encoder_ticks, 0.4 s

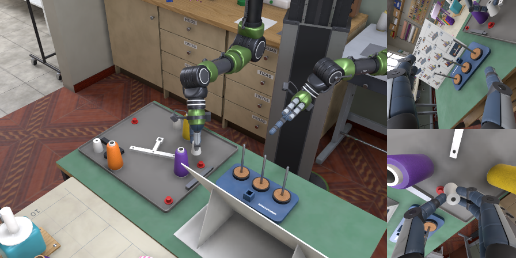R joints 17 -6 108 25 -73 138, 463 -294 904, -3 -2 -100, -91 -41 3, 17, tips 0 -17 145, 12 17 146, -12 17 146. L joints -47 -29 125 3 -56 37, 376 -33 998, 87 -41 -28, -42 -30 -86, 126, tips 0 75 145, 12 -74 147, -12 -74 147. Torso joints 732. Base. Camera 1405 45 1787, -73 -27 -63, -35 94 0
2238,1975,3279,2330,1222,3617,17,0,-17,145,12,17,146,-12,17,146,1508,1713,3467,2086,1416,2468,126,0,75,145,12,-74,147,-12,-74,147,732,0,0,2048

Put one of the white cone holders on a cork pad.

2093,2030,3389,2356,1042,3627,2,0,-3,139,12,6,142,-12,4,141,1509,1713,3467,2086,1416,2467,126,0,75,145,12,-74,147,-12,-74,147,732,0,0,2048
